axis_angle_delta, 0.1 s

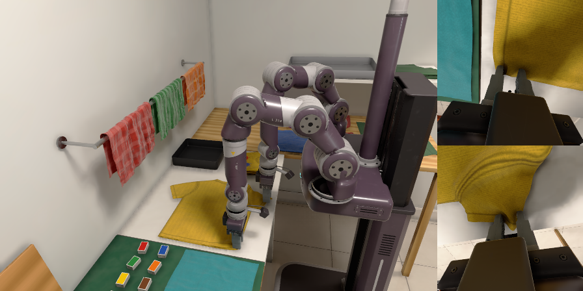R 274 -20 775, 0 0 -100, -1 -100 0, 24. L 337 245 775, 0 0 -100, 0 -100 0, 24. Base. Camera 156 988 1565, 26 -84 -48, -96 -27 -5

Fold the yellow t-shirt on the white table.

right position: 0.0 0.1 0.0; gripper: 3.4
left position: 0.1 0.1 0.0; rotation: -0.37 0.93 0.00 0.1; gripper: 3.4
base: 0.0 0.0 0.0
